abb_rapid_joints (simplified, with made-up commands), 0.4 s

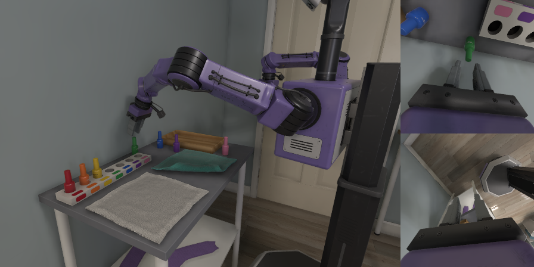R joints 170 62 30 128 -25 -105 0, 371 -270 193, 1 0 -100, -98 18 -1, 34. L joints 123 41 44 78 -61 -66 63, 671 340 110, 41 11 -91, -26 97 0, 30. Torso joints 629. Base. Camera -145 863 390, 62 -73 -29, -76 -65 2
T_ROB_R: MoveAbsJ [170.0,62.1,29.8,127.8,-25.0,-104.5,-0.4], v10, fine, tool0;
T_ROB_R: g_MoveTo 33.8;
T_ROB_L: MoveAbsJ [123.3,40.9,43.5,78.1,-60.5,-65.6,63.4], v10, fine, tool0;
T_ROB_L: g_MoveTo 30.4;
Set_torso [628.7];
Set_base [0.0,0.0,0.0];

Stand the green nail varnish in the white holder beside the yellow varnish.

T_ROB_R: MoveAbsJ [170.0,62.1,29.8,127.8,-25.1,-104.5,-0.3], v10, fine, tool0;
T_ROB_L: MoveAbsJ [120.4,40.7,42.2,78.7,-63.9,-60.9,63.9], v100, fine, tool0;
Set_base [0.1,0.0,0.0];
